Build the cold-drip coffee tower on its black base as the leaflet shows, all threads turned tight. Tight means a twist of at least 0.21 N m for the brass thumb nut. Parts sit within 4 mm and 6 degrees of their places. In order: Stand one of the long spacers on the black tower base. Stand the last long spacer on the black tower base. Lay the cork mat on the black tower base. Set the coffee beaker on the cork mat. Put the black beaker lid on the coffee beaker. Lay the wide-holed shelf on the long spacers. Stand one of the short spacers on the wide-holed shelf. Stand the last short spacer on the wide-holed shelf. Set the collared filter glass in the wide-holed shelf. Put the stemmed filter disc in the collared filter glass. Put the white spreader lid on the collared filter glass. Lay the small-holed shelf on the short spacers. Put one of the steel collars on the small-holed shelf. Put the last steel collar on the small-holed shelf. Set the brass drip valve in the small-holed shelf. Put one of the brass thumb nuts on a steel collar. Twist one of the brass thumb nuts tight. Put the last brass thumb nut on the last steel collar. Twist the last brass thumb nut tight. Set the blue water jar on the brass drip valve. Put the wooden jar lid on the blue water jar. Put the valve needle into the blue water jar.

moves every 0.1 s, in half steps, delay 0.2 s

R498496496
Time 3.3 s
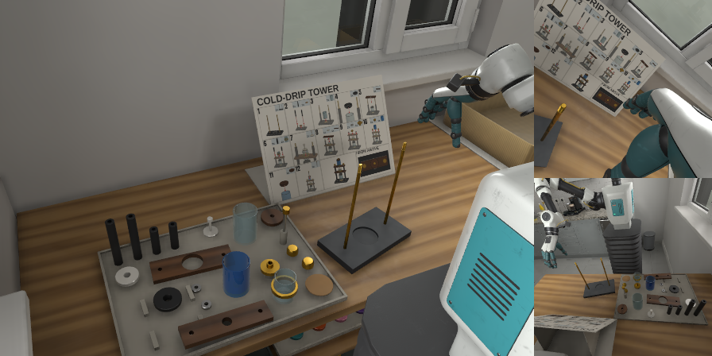C536 R602630487500600500461500592096t515488623i521606624m504606625r487607622l472604602e664534423

hold
Ri501500500r500489501l500498501
R497498499i502500500m501500500r500458494l502476507
Ri502500500m502500500r502437467l506446496
Rm502500500r503451448l507440468
Rl505463455
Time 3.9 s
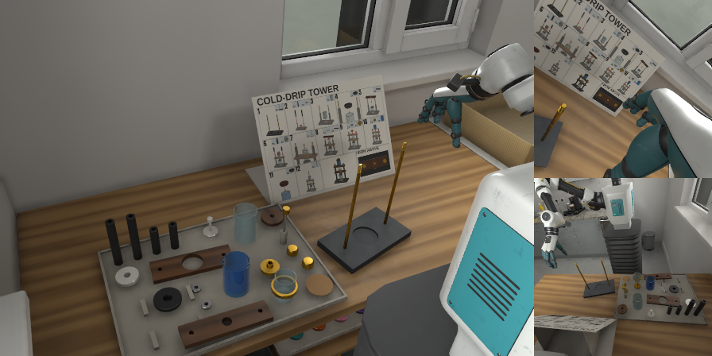C536 R602630487500600500461500592096t515488623i523605624m505606625r487575620l473588608e664534423

Rl501490466
Rl500500486
Rr500500495l500501494
B500502503
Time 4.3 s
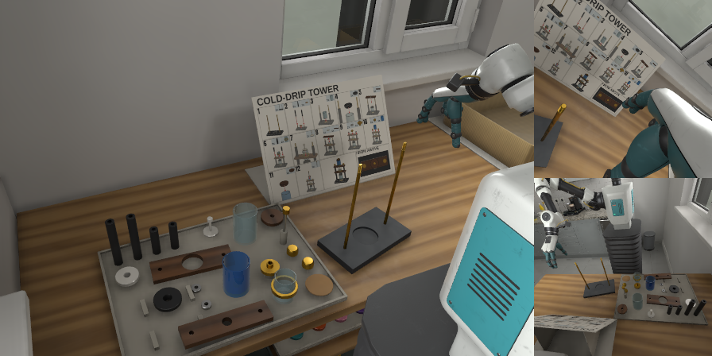C536 R602630487500600500461500592096t515488623i523606624m506606625r490540571l478538564e664534423

Rr500500498 B500507512
Rr500500499 B500514525
B499521538
B498528548
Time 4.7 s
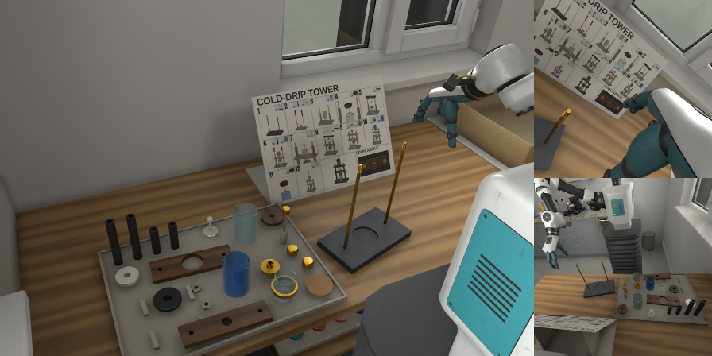C536 R598630487499600500459500591096t515488623i523606624m506606625r490540567l479539560e662534424

B498534558
B498537566
B497541572
B497543576
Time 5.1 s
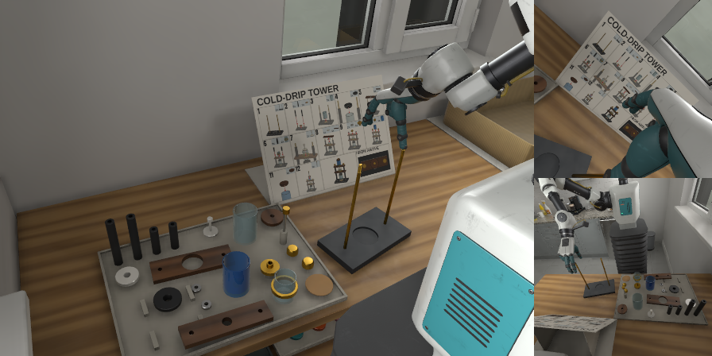C536 R564630481500600500445500584096t515488623i523606624m506606625r490540566l479539560e640533429

B497544578
B496544578
B496543575
B497539570
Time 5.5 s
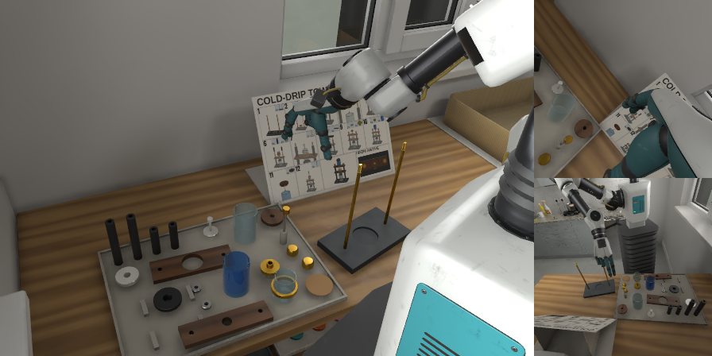C536 R518630465500600500428500569096t515488623i523606624m506606625r490540566l479539560e605534431

B498536564
B498531555
B499526545
B499519533
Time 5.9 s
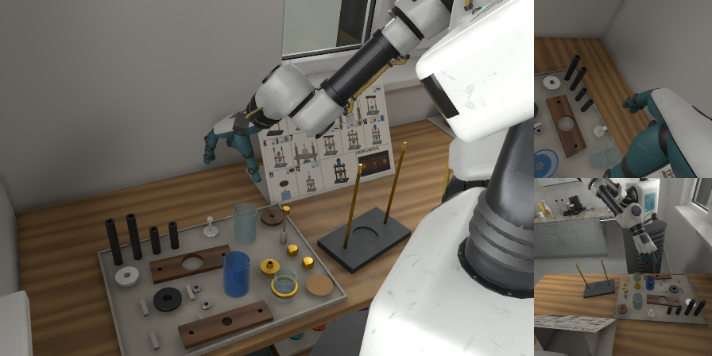C536 R481630441500600500415500553096t515488623i523606624m506606625r490540566l479539560e572534425

B500512521
B500505509
hold
hold
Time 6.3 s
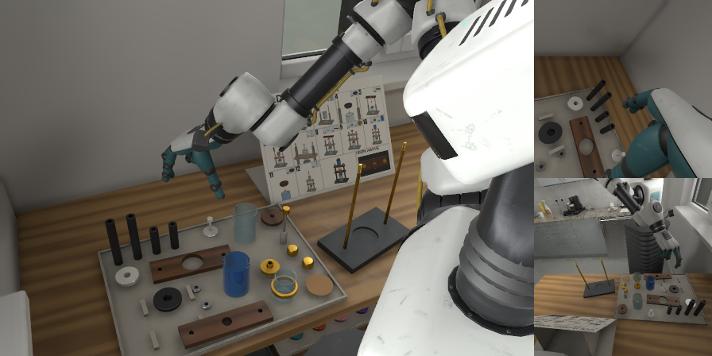C536 R467630428500600500411500546096t515488623i523606624m506606625r490540566l479539560e556535420

hold
hold
hold
hold
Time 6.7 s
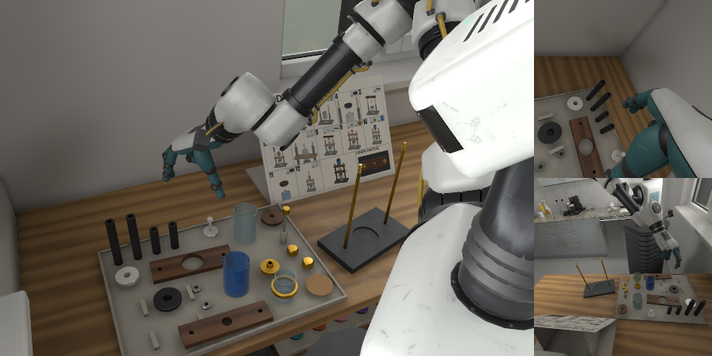C536 R468630429500600500411500546096t515488623i523606624m506606625r490540566l479539560e556534419

hold
hold
hold
R500494500
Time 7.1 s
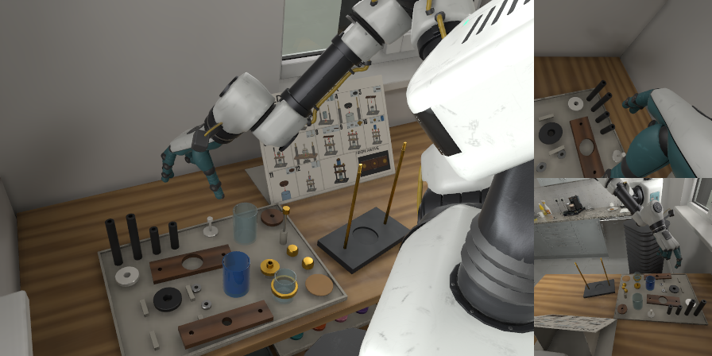C536 R467630428500600500411500546096t515488623i523606624m506606625r490540566l479539560e556534419

R500492504503500501500
R501488511505498502500
R504484518508498503500
R506480526509498505500
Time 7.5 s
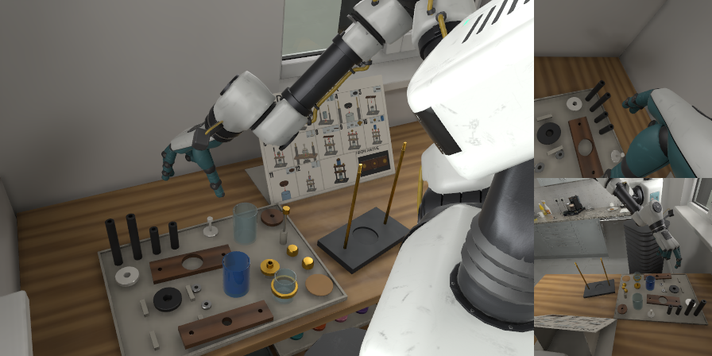C536 R467629430500600501411500546096t515488623i523606624m506606625r490540566l479539560e556534419

R508476531512498506500
R510474535513496505500
R511472541514496507500
R515472546516498506500
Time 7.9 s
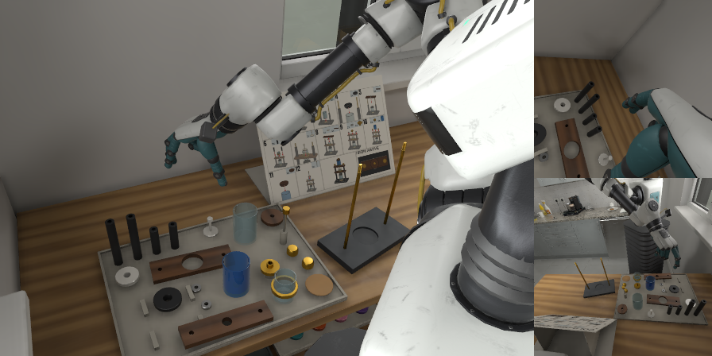C536 R468626436497600507410494544096t515488623i523606624m506606625r490540566l479539560e561537421

R517470550518498505500
R520472552518498505500
R524472555520498504500
R527474556520498504500
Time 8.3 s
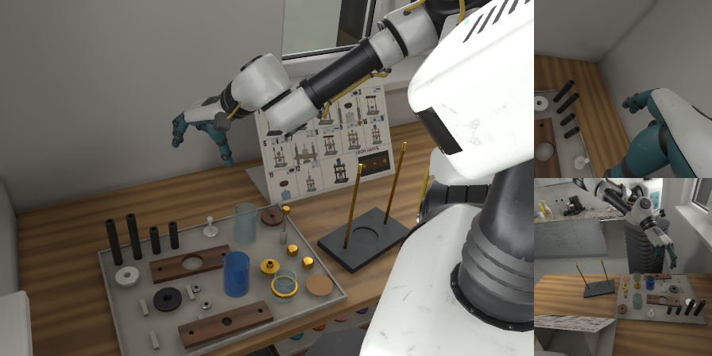C536 R471621446493598518410486541096t515488623i523606624m506606625r490540566l479539560e570543424

R529476557521498501500
R531482556519498502500
R532484553518500500500
R531488552516502501500
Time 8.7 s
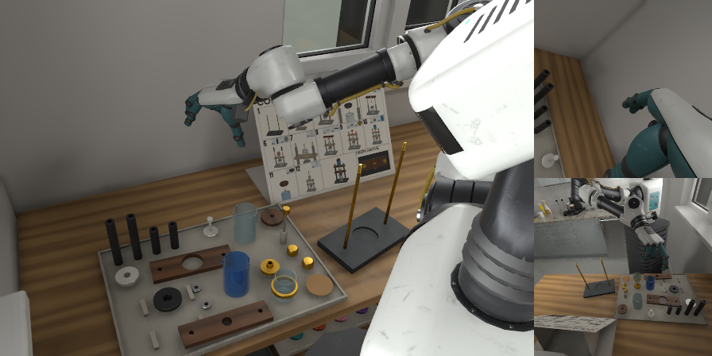C536 R477616458490595530410479537096t515488623i523606624m506606625r490540566l479539560e581555427

R528488549516504501500
R527492547512504503500
R522492542511506504500
R516496539507508506500
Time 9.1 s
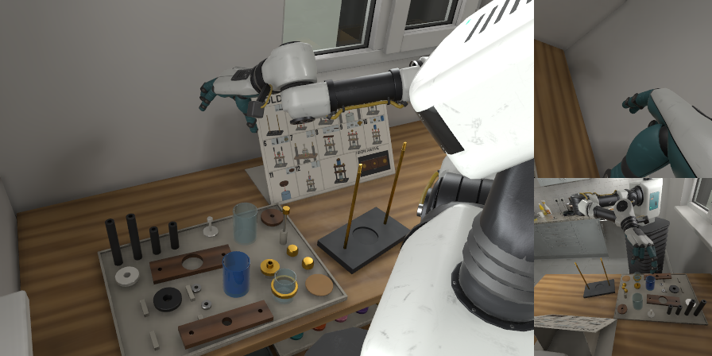C536 R483614469489591540410474536096t515488623i523606624m506606625r490540566l479539560e589571428

R511498532508508507500e489610496
R504500527504508509500e476622491
R496502520500508509500
R490504516499510507500
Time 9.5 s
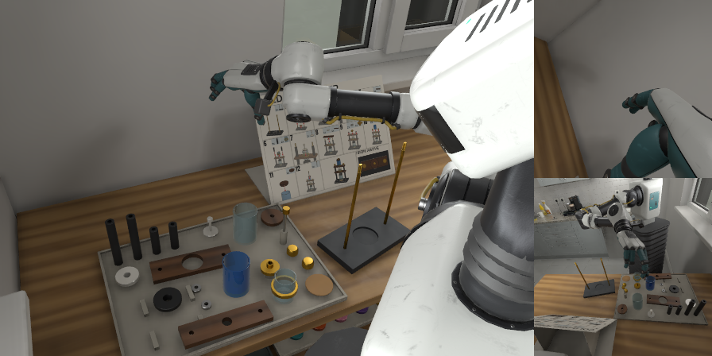C536 R486614477488589545413468539096t515488623i523606624m506606625r490540566l479539560e591591427

R482506509497508508500
R475508503494508507500
R469512499492506506500
R463516493490506502500
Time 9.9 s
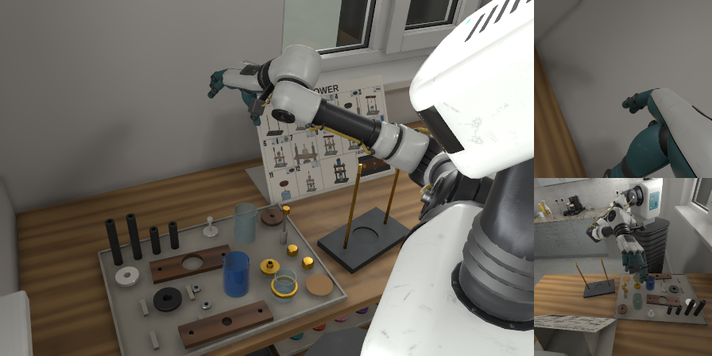C536 R484615480485589544418464544096t515488623i523606624m506606625r490540566l479539560e581613424

R461520488487504500500
R457522480484504499500
R455524475483502497500
R454524469482500495500
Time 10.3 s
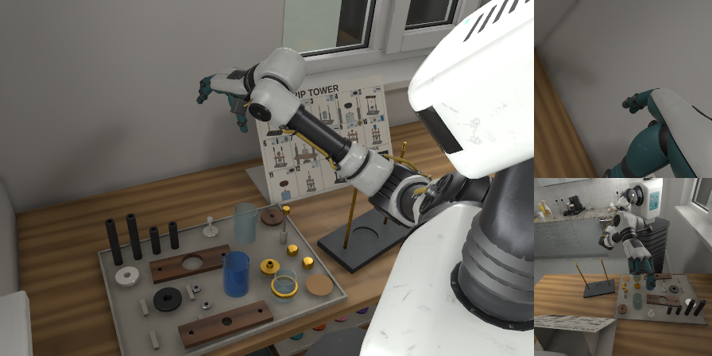C536 R477619478485592537420467550096t515488623i523606624m506606625r490540566l479539560e565627420

R452524463481500493500
R452522459479498492500
R449518453480496492500
R453514452482494491500
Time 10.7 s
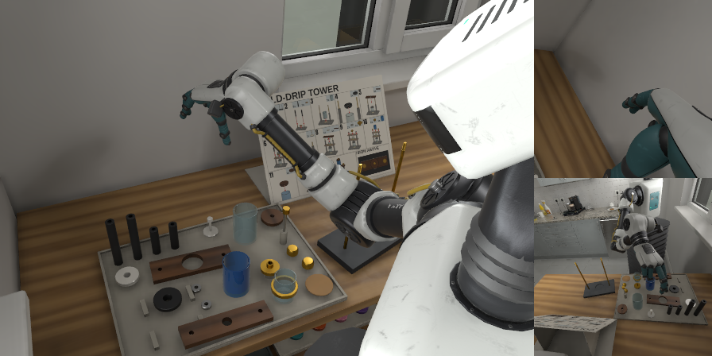C536 R468625472488596524419476554096t515488623i523606624m506606625r490540566l479539560e547633414

R454510449482494491500
R458506449483494493500
R461502450486492493500
R464500453488492493500
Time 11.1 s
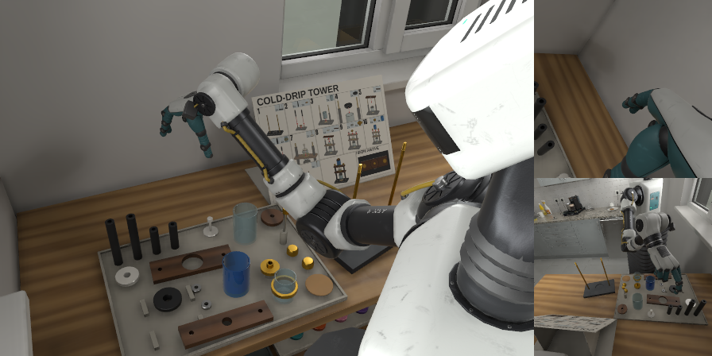C536 R458629463494599511416488553096t515488623i523606624m506606625r490540566l479539560e531634408

R469496457490492494500
R474496464491494495500
R481496469493494494500
R487494477
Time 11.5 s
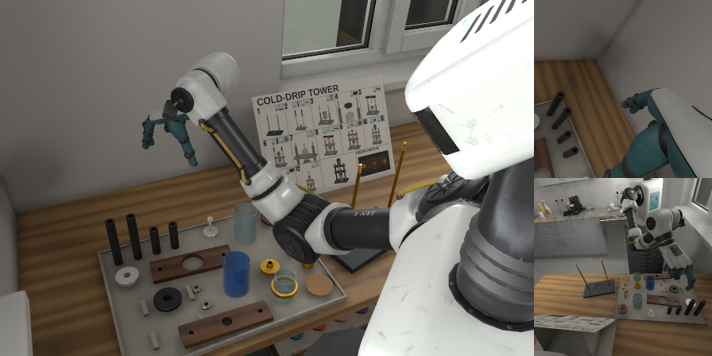C536 R451629454498600503413496549096t515488623i523606624m506606625r490540566l479539560e521633403

R492494484
R496496491499498498500
hold
hold
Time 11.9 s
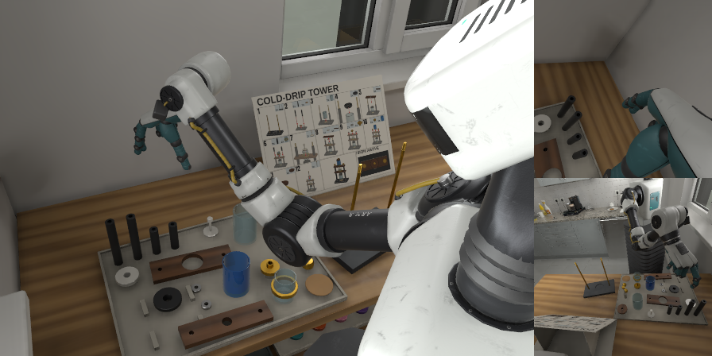C536 R449629450500600500412500547096t515488623i523606624m506606625r490540566l479539560e516632400

hold
hold
R502494495
R501492493
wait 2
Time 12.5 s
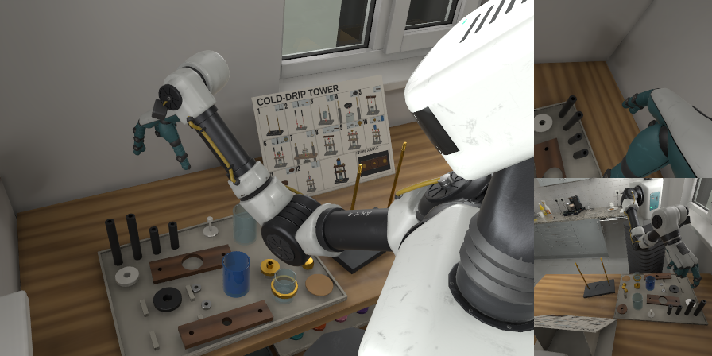C536 R449629450501600500412500547096t515488623i523606624m506606625r490540566l479539560e516632400

hold
R496502495t500503501i500496501m500496500
R488508494t500512501i500485501m500488500
R481516493m500488500
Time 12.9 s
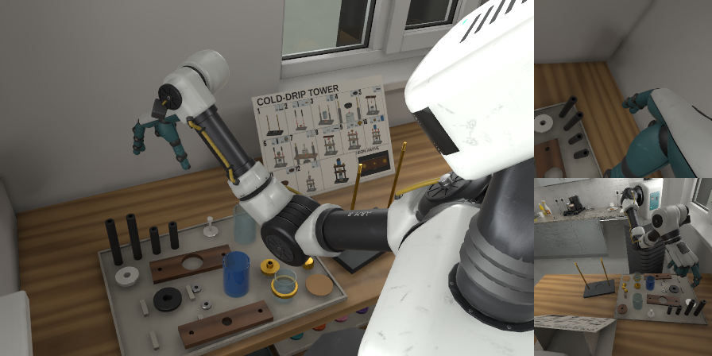C536 R449629450501600500412500547096t515488623i523605624m506606625r490540566l479539560e516631400

R477520493501500502500t500512500i501489500m500488500
R472524491t500511500i501489500m500488500
R467528491t500513500i500488500m500488500
R464530490t500513500i500489500m500488500
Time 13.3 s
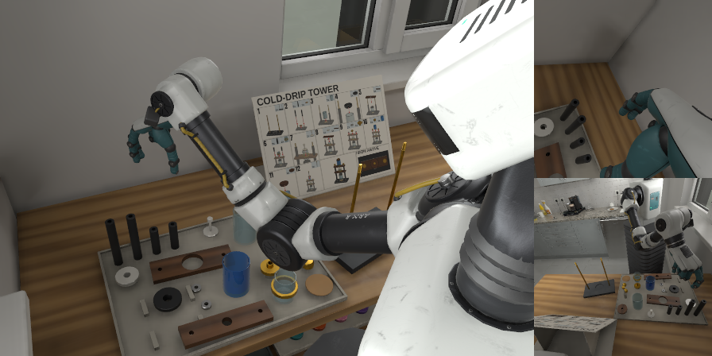C536 R445632449500600500412500547076t515501624i523590625m506593625r490540566l479539560e514632398

R462532489t500511500i500489500m500488500
R462536489t500510500i500495500m500495500
R464538490t500502500i500496500m500495500
R467540491t500503500m500497500
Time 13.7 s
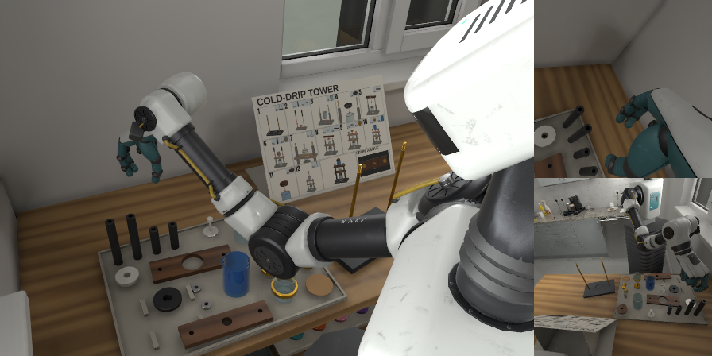C536 R437639447500600500411500546042t515517624i524574626m506575625r490540566l479539560e510632393

R469540490501498502500i500497500m500498500
R474540492t500509499i499495499m500496499r500501498l500500498
R480540494t500503500i500499500m500498500r500501500l501500500
R487540495t500499500i500502500m500499500
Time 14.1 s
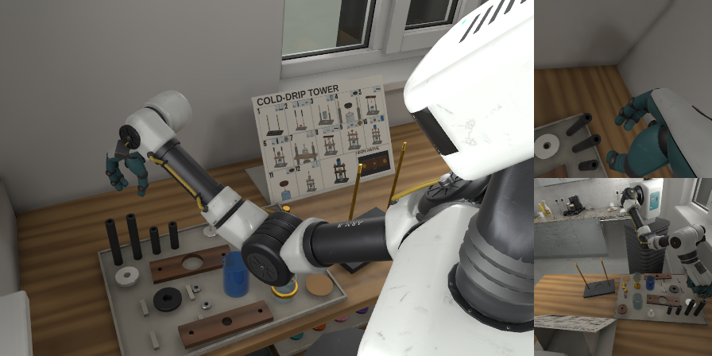C536 R431648446500600500411500546035t515521624i524571626m506572625r490540566l479539560e508633390

R494536496m500501500r500500501l500500501
R500530496t500498500
R501526497
R501520497
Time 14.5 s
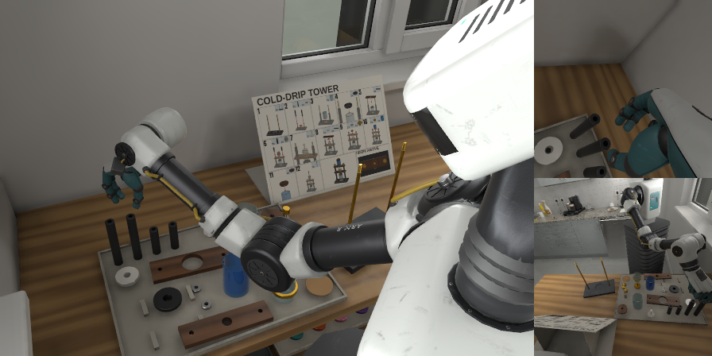C536 R428656446500600500411500546033t515522624i524571625m506571625r490541566l479539560e507634388

R501516497
hold
hold
R501496497
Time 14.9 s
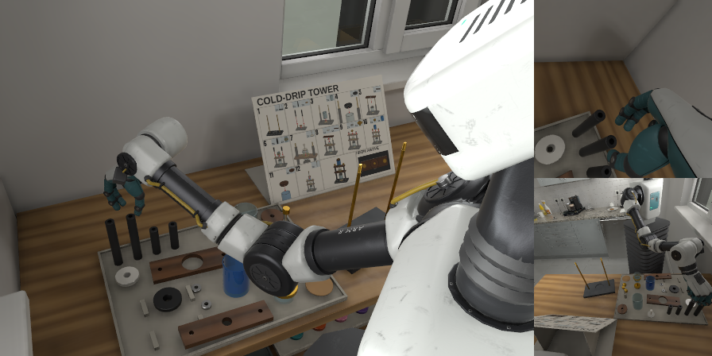C536 R428661446499600500411499546034t515522624i524572625m506571625r490541566l479539560e509636387

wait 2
R501514497
R501534497
R501554497499500498500
R501556497
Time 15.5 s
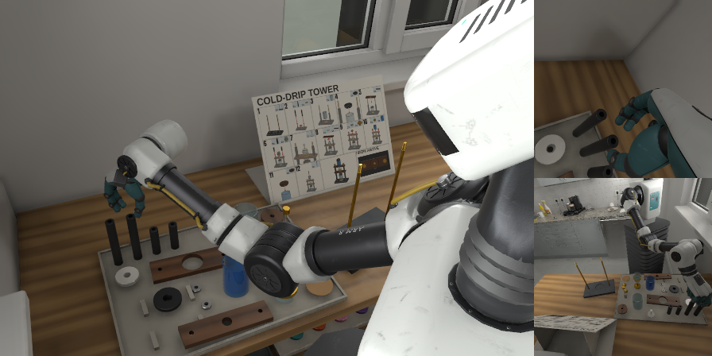C536 R428663446499600500411500546034t515522624i524572625m506571625r490541566l479539560e509636387

R501548497
R503532496
R501516497
hold
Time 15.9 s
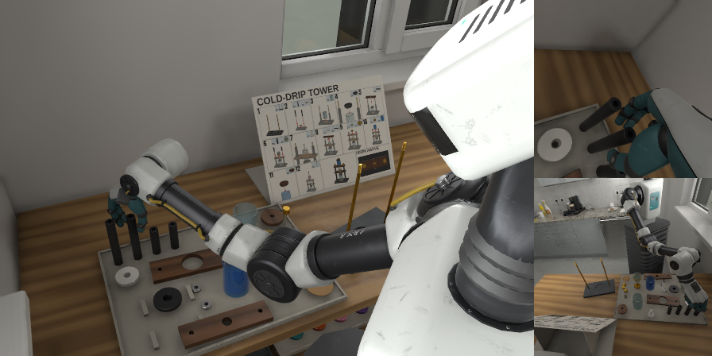C536 R428673446500600499411500546034t515522624i524572625m506571625r490541566l479539560e510638386

hold
Rt500506500i500494500m500495500
Rt500512500i500488500m500489500
Rt500512500i500488500m500489500
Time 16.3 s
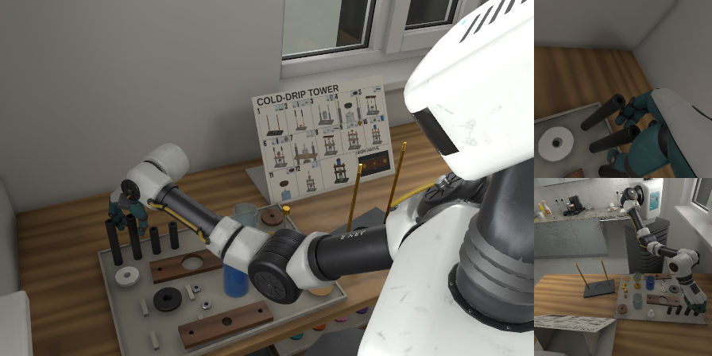C536 R428675446500600500411500546033t515523624i524571625m506571625r490541566l479539560e511638385

Rt500502500i500498500m500499500
Rt500505498i499498499m500498499r500500498l500500499
Rt501509497i499496498m500496498r500500497l501500497
Rt501511497i499494498m500494498
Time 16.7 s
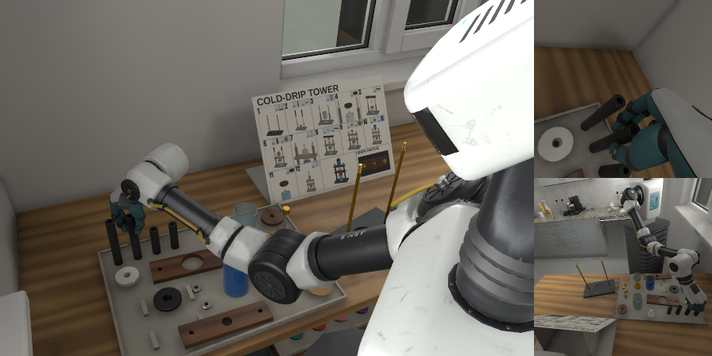C536 R428675446500600500411500546016t515531625i524562626m506563625r490540566l478539560e511638385

Rm500494498r500500497l501501497
Rr500500497
Rl500500498
Rr500500497l500500498
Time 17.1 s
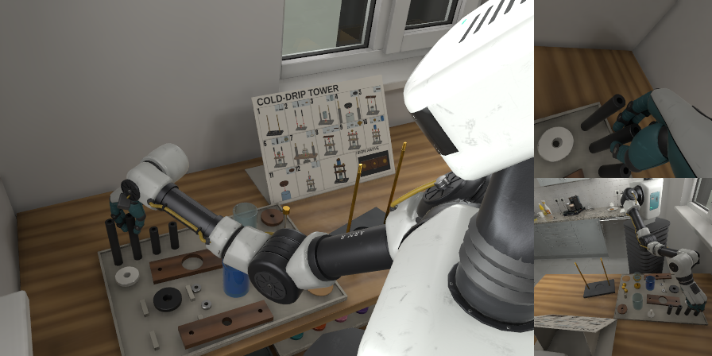C536 R428675446500600500411500546012t515534624i523560625m506562625r490540562l479540556e511638385

Rl500500498
R501486497
R501470497r500501497l500501498
R504444498
R509420500500498500500
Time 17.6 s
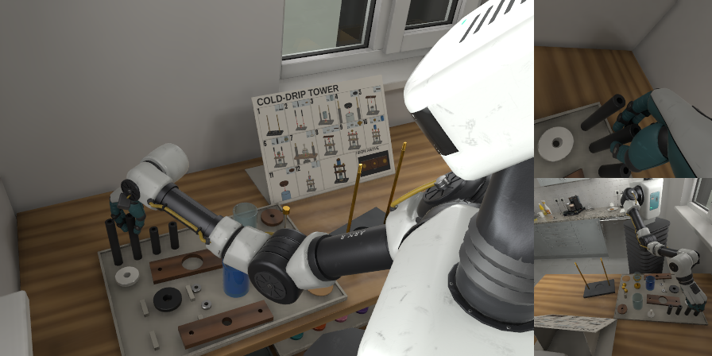C536 R428675446500600500411500546012t515534624i523560625m506562625r491540559l479540554e511638385

R524404504r499501499l500501499
R544400508500496500500
R561404513500496500500
R574410516500496500500
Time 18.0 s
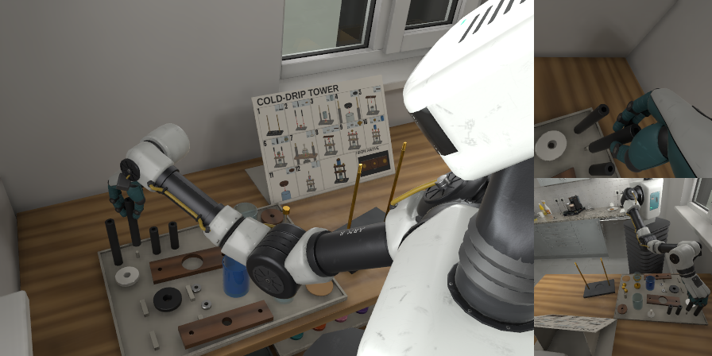C536 R430661446500600500411500545012t515534624i523560625m506562625r490541557l478541552e510637388

R581414517499496498500
R584418518499496498500
R584418518
R586420517500496500500
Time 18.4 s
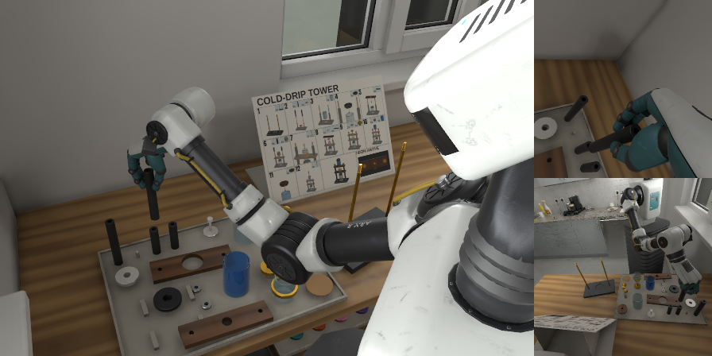C536 R443644450500600500410499543012t515534624i523560625m506562625r490542556l478542551e517636396

R586420517
R586420519497496499500
R585418520497496499500
R585418520499496498500
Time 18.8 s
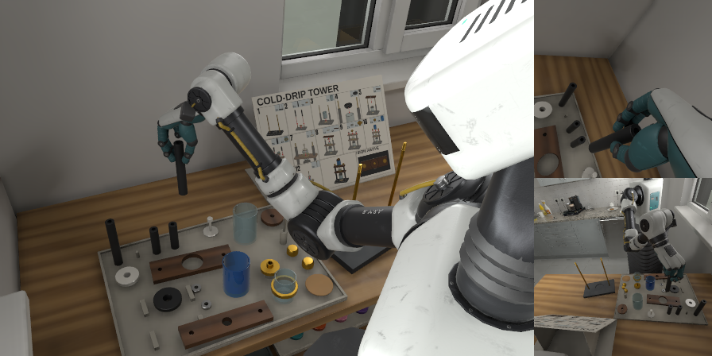C536 R459629454499600501409499541012t515534624i523560625m506562625r490542556l478542551e529633408

R581420517500496500500
R578424516498496501500
R568434512498496501500
R555446509
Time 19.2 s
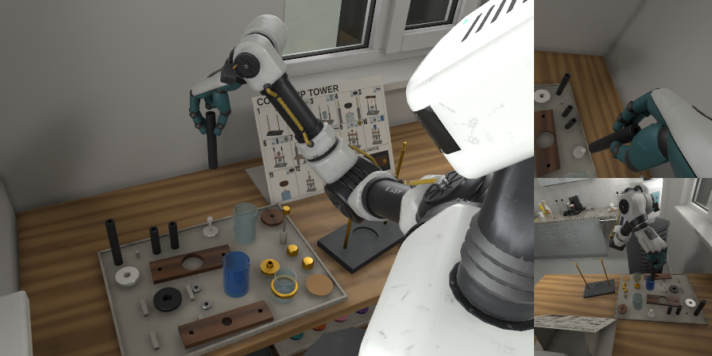C536 R476614458500600501408500539012t515534624i523560625m506562625r490542556l478542551e547622422

R536462505
R516480501
R504492498
hold
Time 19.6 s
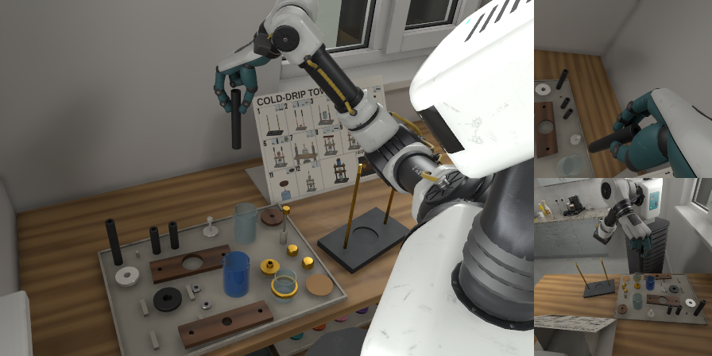C536 R487604460500600500407500537012t515534624i523560625m506562625r490542556l478542551e563610428

hold
hold
hold
B500499497
B500497487
